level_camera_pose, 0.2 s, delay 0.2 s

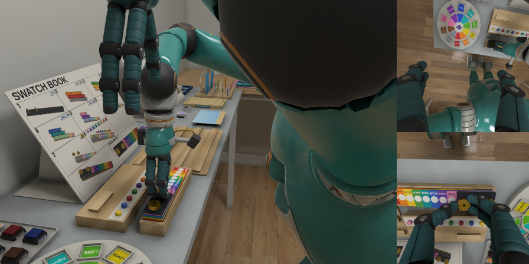R -78 359 594, -1 100 0, -13 0 -99, 15, tips 0 -17 145, 12 15 146, -12 16 146. L -71 85 384, 0 100 0, 10 0 99, 126, tips 0 75 145, 12 -74 147, -12 -74 147. Base. Camera 431, 0 36 93, 100 0 0
R480590398499600500487500401015t500500500i500500500m500500500 L482521346500600500510500599126t500500500i500500500m500500500 B500500500

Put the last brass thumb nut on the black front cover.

R481590398500600500412500452000t500510496i500493498m500492497
